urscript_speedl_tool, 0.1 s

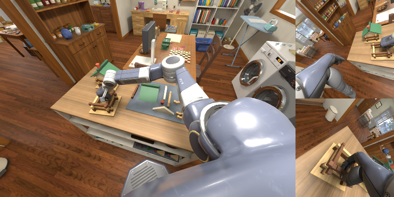R -273 538 424, 11 98 16, -98 8 19, 11, tips 15 33 124, 24 59 126, 6 60 125, -10 43 56, -22 41 51. L -473 218 159, 0 100 0, 47 0 -88, 96, tips 15 12 123, 21 -106 124, 4 -106 125, -13 -107 122, -28 -104 102. Base. Head -28 51. Camera 646, 0 78 62, 100 0 0

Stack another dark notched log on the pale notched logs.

speedl(in_tool([-0.005, 0.004, 0.014, 0.00, 0.00, 0.00]), a=5) # right
rq_move(255) # right
set_thumb([0.000, 0.000, 0.000]) # right
set_index([0.000, 0.000, 0.000]) # right
set_middle([0.000, 0.000, 0.000]) # right
set_ring([0.000, 0.000, 0.000]) # right
set_little([0.000, 0.000, 0.000]) # right
speedl(in_tool([0.000, 0.000, 0.000, 0.00, 0.00, 0.00]), a=5) # left
rq_move(0) # left
set_thumb([0.000, 0.000, 0.000]) # left
set_index([0.000, 0.000, 0.000]) # left
set_middle([0.000, 0.000, 0.000]) # left
set_ring([0.000, 0.000, 0.000]) # left
set_little([0.000, 0.000, 0.000]) # left
set_base([0.000, 0.000, 0.00])
set_head([0.00, 0.00])
